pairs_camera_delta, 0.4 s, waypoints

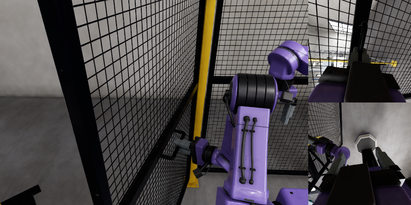R 372 54 711, 2 85 52, 100 1 -7, 94. L 94 167 866, -78 -15 61, 18 87 45, 14. Camera 1569, -2 -85 -52

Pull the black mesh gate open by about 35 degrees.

R: position x=+0 y=+0 z=+0 | L: position x=+0 y=+0 z=+0 rotation rx=-0.2 ry=+0.7 rz=+0.4 grip=+32
